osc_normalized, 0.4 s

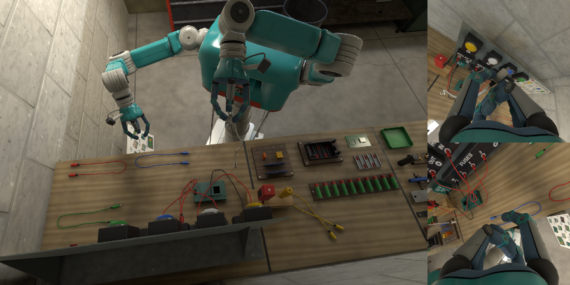R 517 -279 1107, 43 41 -80, -57 -56 -60, 0, tips 0 22 80, 15 0 123, 0 -7 98, -15 0 123. L 502 49 1421, 81 26 -53, 51 16 85, 0, tips 0 -22 80, 14 0 124, 0 8 98, -7 0 121. Base. Camera 765 112 1860, -39 -15 -91, -37 93 1

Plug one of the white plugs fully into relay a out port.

[0.000, 0.000, 0.000, 0.000, 0.000, 0.000, 1.00, 0.000, 0.000, 0.000, 0.000, 0.000, 0.000, 0.000, 0.000, 0.000, 0.000, 0.000, 0.000, 0.104, -0.278, -0.243, -0.029, 0.090, 0.075, 1.00, 0.000, 0.000, 0.000, 0.000, 0.000, 0.000, 0.000, 0.000, 0.000, 0.000, 0.000, 0.000, 0.000, 0.000, 0.000]
